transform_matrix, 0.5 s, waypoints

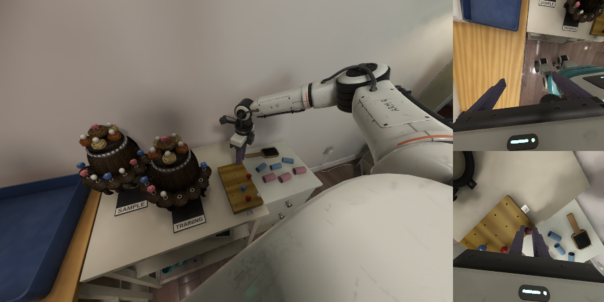R 498 -365 65, 0 0 -100, 44 -90 0, 21. L 208 309 512, 0 0 -100, 0 -100 0, 128. Base. Head -34 45. Camera 137 -45 600, 59 -39 -71, -56 -83 0
right matrix: 0.898 0.440 0.003 0.498 0.440 -0.898 0.004 -0.365 0.005 -0.003 -1.000 0.065; gripper: 0.021
left matrix: 1.000 -0.001 0.000 0.208 -0.001 -1.000 -0.001 0.309 0.000 0.001 -1.000 0.512; gripper: 0.128
base: 0.000 0.000 0.000
head: -0.593 0.787

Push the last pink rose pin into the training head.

right matrix: 0.898 0.440 0.003 0.497 0.440 -0.898 0.004 -0.365 0.004 -0.003 -1.000 0.087; gripper: 0.000
